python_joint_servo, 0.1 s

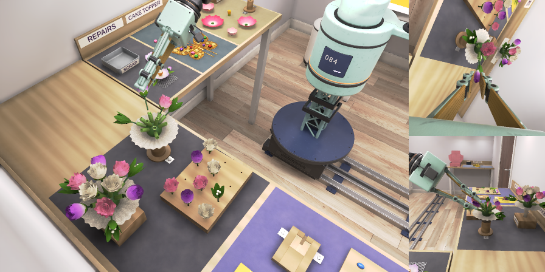R joints 28 40 114 -46 -34 92, 926 -328 207, 83 2 -56, 52 37 77, 18. Torso joints 150. Camera 1332 248 778, -49 -41 -77, -64 77 -1
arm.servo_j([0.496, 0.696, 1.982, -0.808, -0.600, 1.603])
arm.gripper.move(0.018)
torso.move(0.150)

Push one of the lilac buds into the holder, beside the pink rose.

arm.servo_j([0.500, 0.700, 1.978, -0.831, -0.608, 1.622])
arm.gripper.move(0.014)
